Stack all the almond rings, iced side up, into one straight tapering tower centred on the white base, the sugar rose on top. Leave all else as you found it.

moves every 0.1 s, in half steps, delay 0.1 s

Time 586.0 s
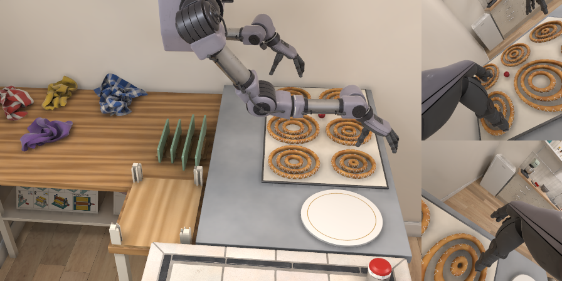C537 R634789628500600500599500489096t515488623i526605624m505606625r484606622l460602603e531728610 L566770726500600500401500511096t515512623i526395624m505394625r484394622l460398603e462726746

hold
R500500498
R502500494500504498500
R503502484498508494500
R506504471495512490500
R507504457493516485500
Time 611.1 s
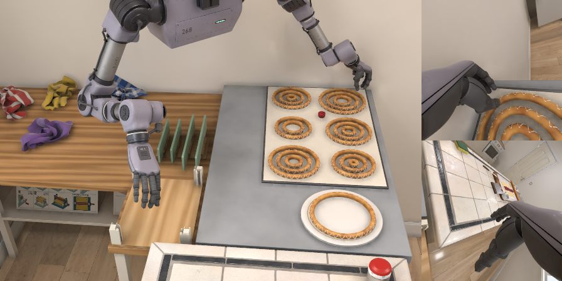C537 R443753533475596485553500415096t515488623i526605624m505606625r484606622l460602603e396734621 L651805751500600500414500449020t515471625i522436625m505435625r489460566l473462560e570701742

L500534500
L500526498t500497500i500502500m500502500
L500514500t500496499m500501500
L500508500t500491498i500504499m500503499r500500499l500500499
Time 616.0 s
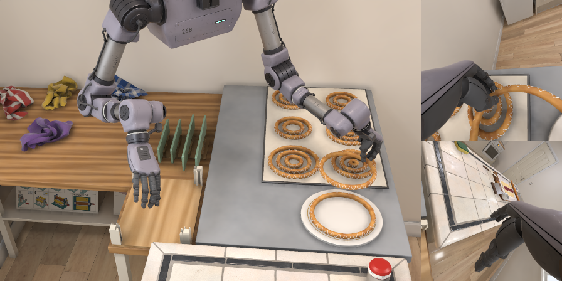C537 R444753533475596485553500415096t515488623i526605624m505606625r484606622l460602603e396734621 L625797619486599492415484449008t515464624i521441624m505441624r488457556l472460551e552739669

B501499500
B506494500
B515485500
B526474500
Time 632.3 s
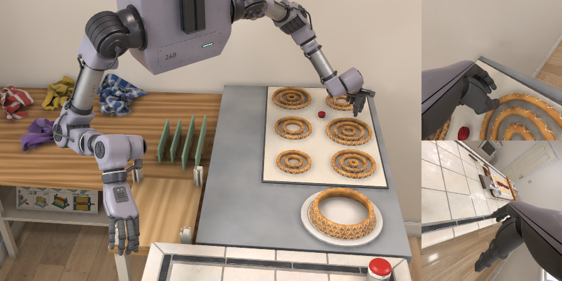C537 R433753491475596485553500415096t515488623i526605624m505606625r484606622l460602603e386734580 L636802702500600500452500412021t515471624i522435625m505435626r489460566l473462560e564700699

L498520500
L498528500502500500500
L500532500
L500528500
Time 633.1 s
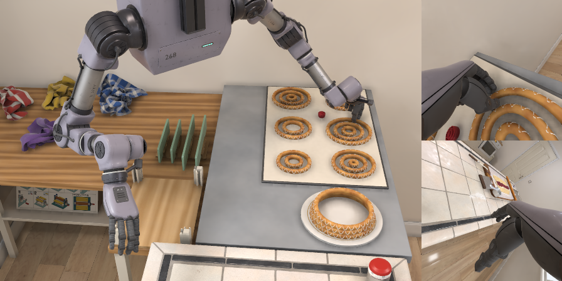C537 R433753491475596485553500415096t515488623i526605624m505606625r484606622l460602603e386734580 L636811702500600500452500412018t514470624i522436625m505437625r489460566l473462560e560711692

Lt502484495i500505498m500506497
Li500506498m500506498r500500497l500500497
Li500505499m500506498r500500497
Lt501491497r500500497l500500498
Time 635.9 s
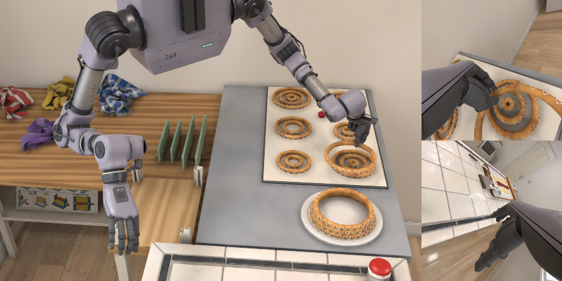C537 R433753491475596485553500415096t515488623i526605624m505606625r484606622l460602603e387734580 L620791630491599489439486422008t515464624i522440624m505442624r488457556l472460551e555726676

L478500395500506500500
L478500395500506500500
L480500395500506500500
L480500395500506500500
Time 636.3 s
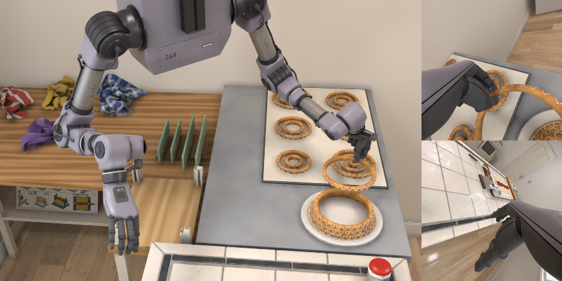C537 R433753491475596484553500415096t515488623i526605624m505606625r484606622l460602603e387734580 L616791610491599490436486424008t515464624i522440624m505442624r488457556l472460551e548735659

L478500395498506500500
L478502401498506500500
L481502415500506498500
L487504439
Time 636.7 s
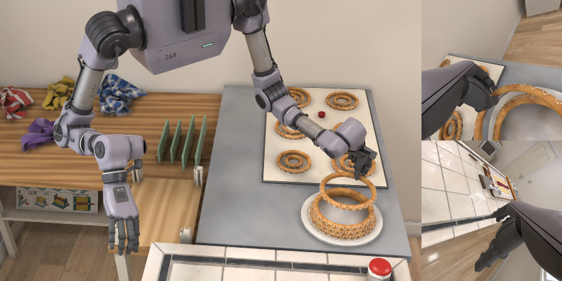C537 R433753491475596485553500415096t515488623i526605624m505606625r484606622l460602603e387734580 L610791586490599490432487428008t515464624i522440624m505442624r488457556l472460551e540740631

L493506464498502500500
L497506486
hold
L500502500
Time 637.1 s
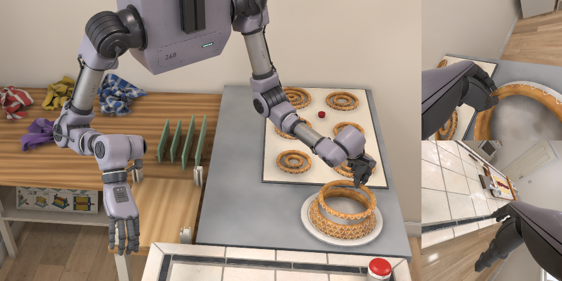C537 R433753491475596485553500415096t515488623i526605624m505606625r484606622l460602603e386734580 L609792581490599490431486429008t515464624i522440624m505442624r488457556l472460551e539740626

hold
hold
hold
L498504502498500502500
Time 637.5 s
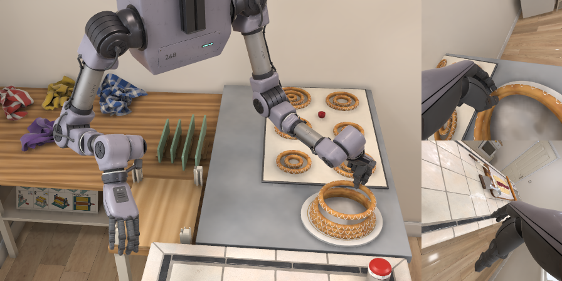C537 R433753491475596485553500415096t515488623i526605624m505606625r484606622l460602603e386734580 L609793581490599490431486429008t515464624i522440624m505442624r488457556l472460551e539740626

L496510504496500504500
L494514506496500506500
L494518506
L496516504502500498500
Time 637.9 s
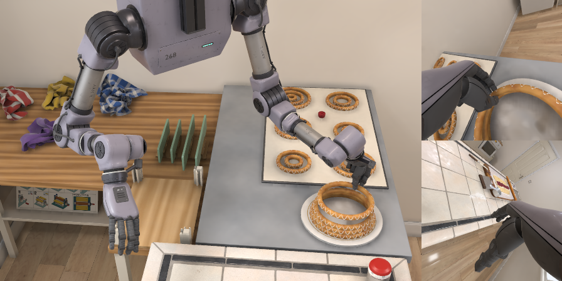C537 R434753491475596485553500415096t515488623i526605624m505606625r484606622l460602603e386734580 L608796582487598488432483429008t515464624i522440624m505442624r488457556l472460551e539740628

L496512500507500491500
L496510496511500487500
L496510496513500487500
L496508498511500489500
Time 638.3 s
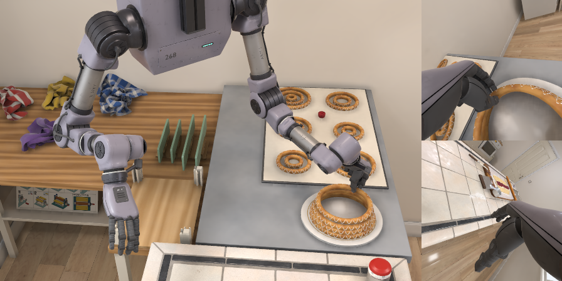C537 R433753491475596485553500415096t515488623i526605624m505606625r484606622l460602603e386734580 L608798582494600494431492428008t515464624i522440624m505442624r488457556l472460551e537740626

L498506498509500489500t500489496i500503499m500505498
L500504498506500494500t500497499i500501500m500502499
Lt500501500i500500499m500500499
Li500500499m500500499
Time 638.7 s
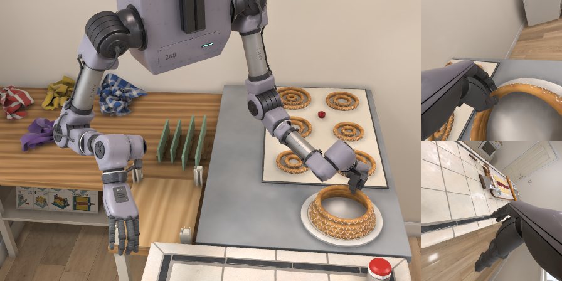C537 R433753491475596485553500415096t515488623i526605624m505606625r484606622l460602603e386734580 L608799582500600500431500428010t515465623i522439625m505441625r488457556l472460551e535740623

Lt500501500i500499500m500499500
Lt500501500m500499500
Lt500503500i500497500m500497500
Lt500503500i500498500
Li500499500
Lt500502501m500498501r500502504l500502504
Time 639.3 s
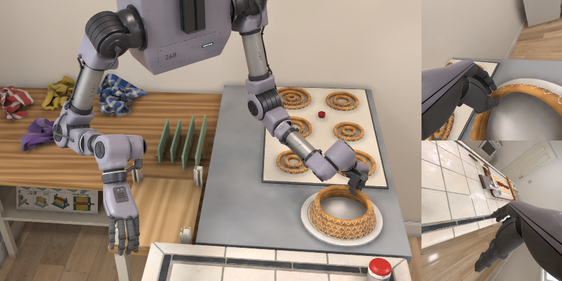C537 R433753491475596485553500415096t515488623i526605624m505606625r484606622l460602603e386734580 L608799582500600500431500428015t515468624i522437624m505438624r488457556l472460551e535740623

Lt500502501i500499501r500501505l501503505
Lr500501505l501502506
Lt500501500m500499500r500501505l500501504
Lt500501500r500501505l500500503
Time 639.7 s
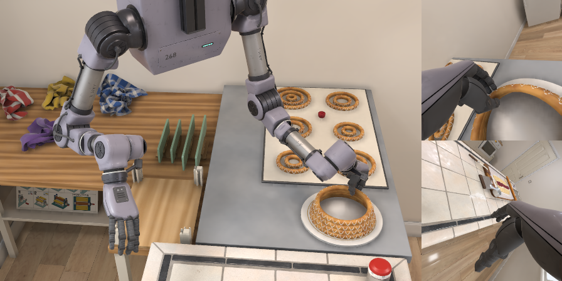C537 R433753491475596485553500415096t515488623i526605624m505606625r484606622l460602603e386734580 L608799582500600500431500428020t515470624i522435626m505436625r488458561l473463557e535740623

Lr500501504
L500498500r500501502l500500501
L500488500
L500476502
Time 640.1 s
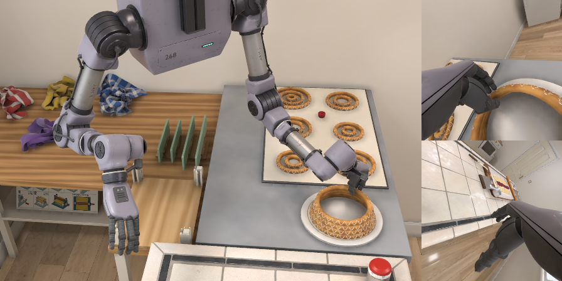C537 R433753491475596485553500415096t515488623i526605624m505606625r484606622l460602603e386734580 L608799582500600500431500428021t515471624i522435626m505435625r489460566l473463559e535740623

L502462506
L505458516
L512470531
L518486549
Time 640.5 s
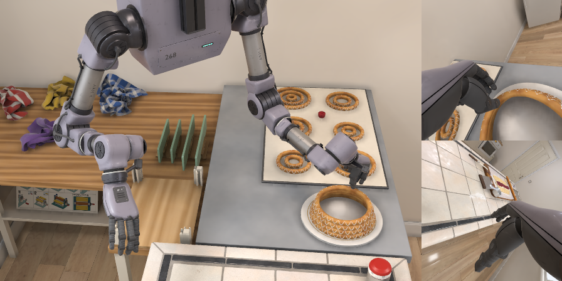C537 R433753491475596485553500415096t515488623i526605624m505606625r484606622l460602603e386734580 L609791584500600500431500428021t515471624i522435626m505435625r489460566l473463559e536741627

L524496570500498500500
L529502588500496500500
L532504598
L530504600502498500500
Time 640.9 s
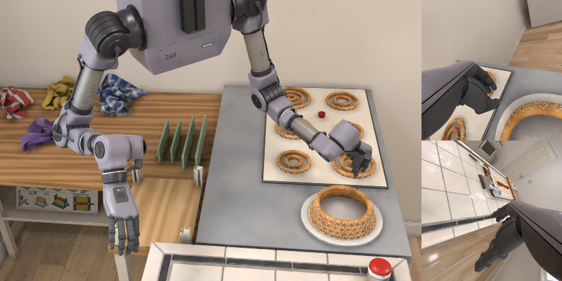C537 R433753491475596485553500415096t515488623i526605624m505606625r484606622l460602603e386734580 L614790600500600500432500427021t515471624i522435626m505435625r489460566l473463559e541740644

L528504602
L526504602500498500500
L526504600500496500500
L524506602
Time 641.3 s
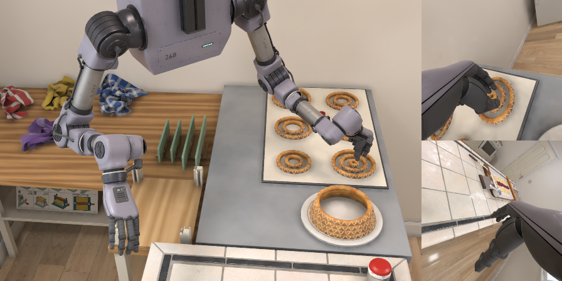C537 R433753491475596485553500415096t515488623i526605624m505606625r484606622l460602603e386734579 L619791620500600500433500426021t515471624i522435626m505435625r489460566l473463559e546735661

L522506603500498500500
L520504601500498500500
L522504605500498500500
L520504603500496500500
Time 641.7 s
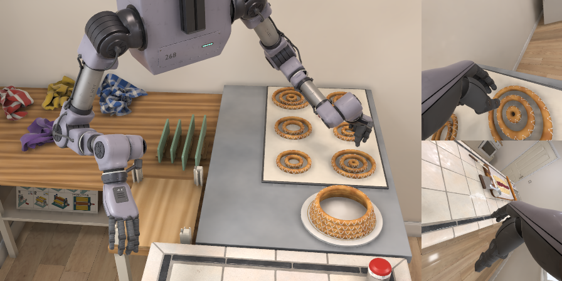C537 R433753491475596485553500415096t515488623i526605624m505606625r484606622l460602603e386734579 L625793645500600500434500424021t515471624i522435626m505435625r489460566l473463559e556718687

L516504601
L514504601500498500500
L514504603500498500500
L514504601500498500500
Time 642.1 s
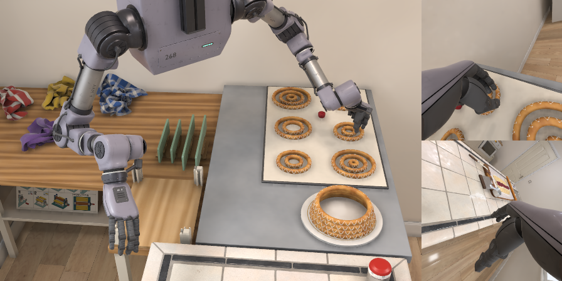C537 R434753491475596485553500415096t515488623i526605624m505606625r484606622l460602603e386734580 L629794667500600500436500423021t515471624i522435626m505435625r489460566l473463559e564700699

L510506606500496500500
L508506606
L508504604500498500500
L506504606
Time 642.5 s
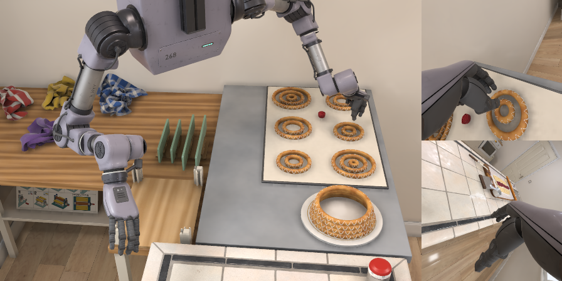C537 R433753491475596485553500415096t515488623i526605624m505606625r484606622l460602603e386734580 L631795687500600500438500422021t515471624i522435626m505435625r489460566l473463559e567689703

L504504604502498500500
L502506602500496500500
L502506604500496500500
L500506600
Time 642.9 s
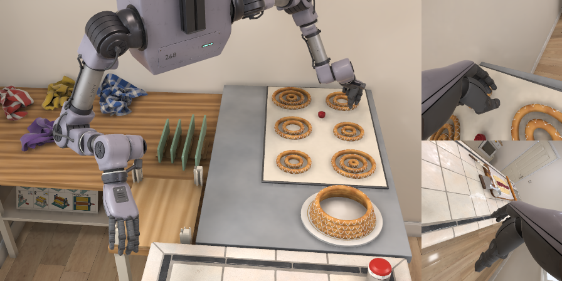C537 R433753491475596485553500415096t515488623i526605624m505606625r484606622l460602603e386734580 L632796713500600499439500421021t515471624i522435626m505435625r489460566l473463559e566684706

L501508584
L501512566500498500500
L501514542
L499516518
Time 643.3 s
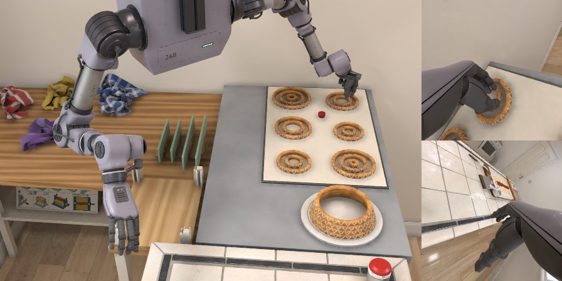C537 R433753491475596485553500415096t515488623i526605624m505606625r484606622l460602603e386734580 L632798729500600499440499420021t515471624i522435626m505435625r489460566l473463559e562689706

hold
hold
hold
hold
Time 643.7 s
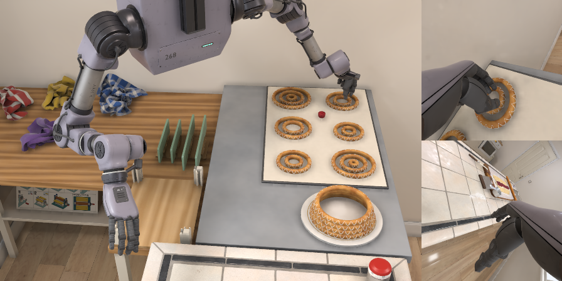C537 R434753491475596485553500415096t515488623i526605624m505606625r484606622l460602603e386734580 L632800731500600500440500420021t515471624i522435626m505435625r489460566l473463559e560692705

B499500500
B493498500
B482493500
B468487500
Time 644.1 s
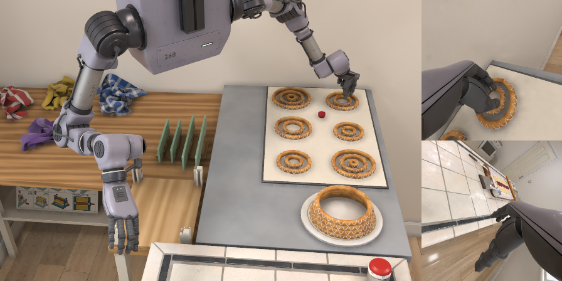C537 R432753492475596485553500415096t515488623i526605624m505606625r484606622l460602603e386734580 L632800732500600500440500420021t515471624i522435626m505435625r489460566l473463559e560692706

B457483500
B449480500
B445478500
B444477500
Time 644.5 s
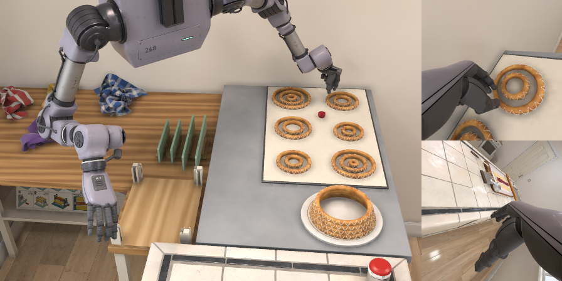C537 R413753507475596485553500415096t515488623i526605624m505606625r484606622l460602603e366734595 L612800747500600500440500420021t515471624i522435626m505435625r489460566l473463559e540692721

B445478500
B450480500
L502500500 B459484500
B470488500
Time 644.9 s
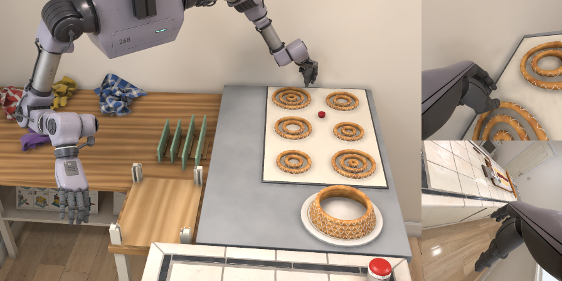C537 R394753521475596485553500415096t515488623i526605624m505606625r484606622l460602603e347734609 L592800761500600500440500420021t515471624i522435626m505435625r489460566l473463559e521692735

B484494500
B495498500
hold
hold
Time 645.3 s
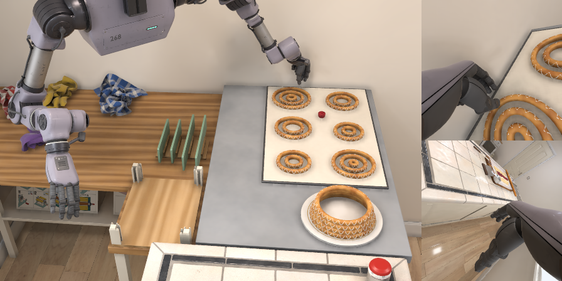C537 R390753524475596485553500415096t515488623i526605624m505606625r484606622l460602603e343734612 L589800764500600500440500420021t515471624i522435626m505435625r489460566l473463559e517692738

hold
hold
hold
L498512502
L496526502
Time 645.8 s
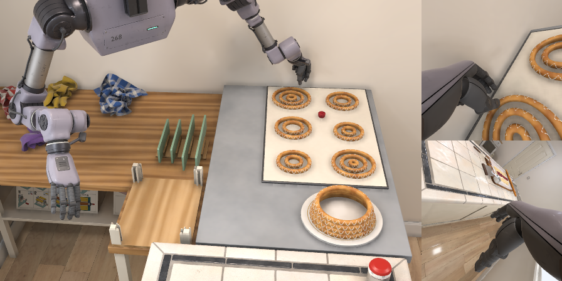C537 R390753523475596485553500415096t515488623i526605624m505606625r484606622l460602603e343734612 L589800764500600500440500420021t515471624i522435626m505435625r489460566l473463559e517694737

L496536500
L498540502
L500534502
L498526500t500498500i500503500m500501500
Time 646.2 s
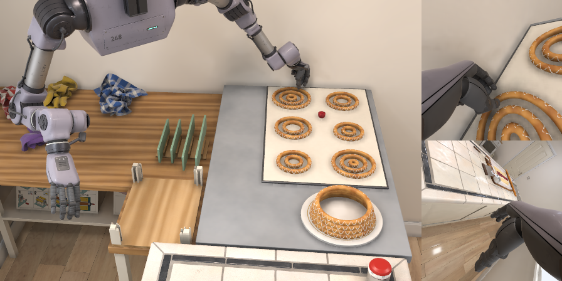C537 R390753523475596485553500415096t515488623i526605624m505606625r484606622l460602603e343734612 L589808764500600499440499420021t515471624i522435626m505435625r489460566l473463559e514705731

L500516500i500502500
L500510500t501493498i500504499m500503499r500500499l500500499
Lt501488496i500505498m500505498r500500497l500500498
Lt502483495i499507497m500507497l500500497
